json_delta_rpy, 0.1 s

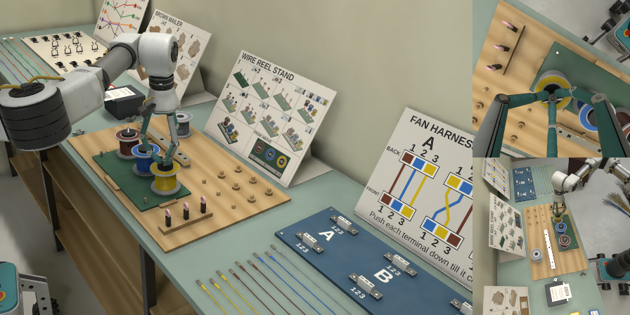R 586 -273 112, 2 0 -100, -20 98 -1, 12, tips 0 -10 199, 13 6 199, -10 8 200. Base. Camera 295 -1312 747, 37 78 -50, 91 -40 5

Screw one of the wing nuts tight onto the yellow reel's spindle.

{"arm": {"rotation": {"roll": 0.3, "pitch": 0.2, "yaw": -11.8}, "grip": 0.00, "index": {"index_x": -1.9, "index_y": -0.1, "index_z": -1.1}, "middle": {"middle_x": 1.2, "middle_y": -0.3, "middle_z": -0.8}}}
